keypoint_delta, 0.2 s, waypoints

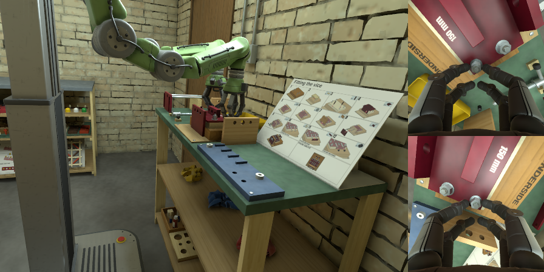R 129 201 988, 0 100 0, 68 1 73, 22, tips 19 -20 147, 18 18 147, -18 10 144, -18 -10 144. L 64 203 1167, 0 100 0, -96 0 28, 21, tips 18 18 146, 18 -19 147, -18 -9 143, -18 10 144. Base. Camera 1153, 2 29 96, 100 -8 0

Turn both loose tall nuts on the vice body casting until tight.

R504499508518500486483500514t500501500i500501500m500506502r500494502 L491500501495500477506499520t500502500i500499500m500493502r500506502 B500500500
